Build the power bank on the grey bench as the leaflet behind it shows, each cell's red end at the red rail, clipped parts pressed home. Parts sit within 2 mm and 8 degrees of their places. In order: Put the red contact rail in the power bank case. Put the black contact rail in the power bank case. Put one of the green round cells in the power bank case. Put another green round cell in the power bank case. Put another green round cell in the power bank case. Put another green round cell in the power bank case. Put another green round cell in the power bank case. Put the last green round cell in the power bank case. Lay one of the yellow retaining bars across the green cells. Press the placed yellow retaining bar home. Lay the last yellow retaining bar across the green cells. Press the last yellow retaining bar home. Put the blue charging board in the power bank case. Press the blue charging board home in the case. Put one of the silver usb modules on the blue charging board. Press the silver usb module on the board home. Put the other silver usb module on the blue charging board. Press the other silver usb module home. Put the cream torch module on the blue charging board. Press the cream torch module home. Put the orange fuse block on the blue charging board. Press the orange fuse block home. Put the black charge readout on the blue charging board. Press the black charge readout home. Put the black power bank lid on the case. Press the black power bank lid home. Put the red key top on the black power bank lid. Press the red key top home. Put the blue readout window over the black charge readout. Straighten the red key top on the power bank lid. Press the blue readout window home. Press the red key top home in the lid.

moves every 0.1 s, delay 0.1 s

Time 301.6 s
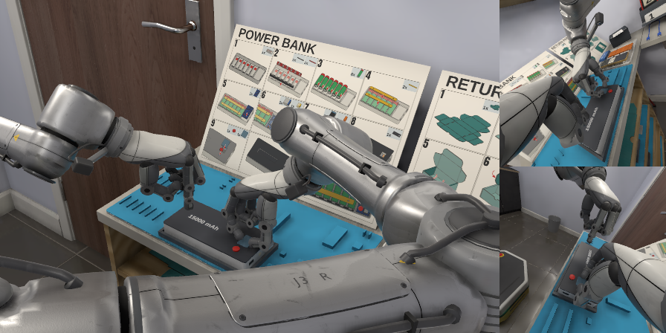C532 R498641417482597485422495562003t517536622i518565623m507547577r489543569e545575328 L473630430526597504405526484000t523452587i519448635m506453580r489456571e355599458

hold
Rt500499500i500501500m500500501r500500501
Rt500498500i500502500m500500502r500500502
Rt500497500i500503500r500500503
Rm500500502
hold
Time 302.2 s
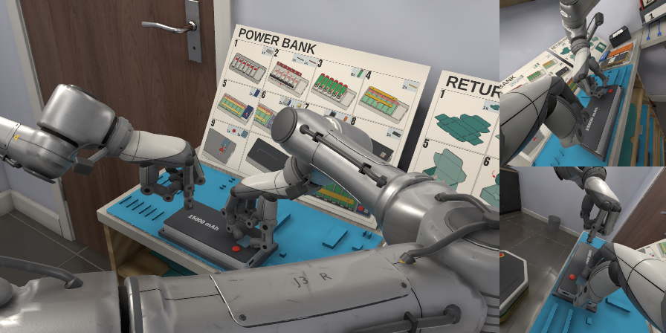C532 R498641417482597485422495562007t517534622i519567623m507547579r489543571e545575328 L473630430526597504405526484000t523452587i519448635m506453580r489456571e355599458

hold
R500498500
R500496500
R499493499
R498490497501500499500
R496488495503500498500
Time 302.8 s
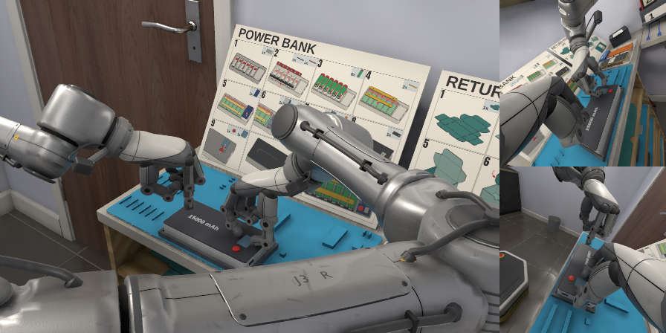C532 R498639418482597485422495562008t517533622i519568623m507547580r489543572e545574328 L473630430526597504405526484000t523452587i519448635m506453580r489456571e355599458

R494490493505500497500
R492496490506500496500
R492501490505500496500e503496491
R494505493504500498500e502497494
R496505497e500503499
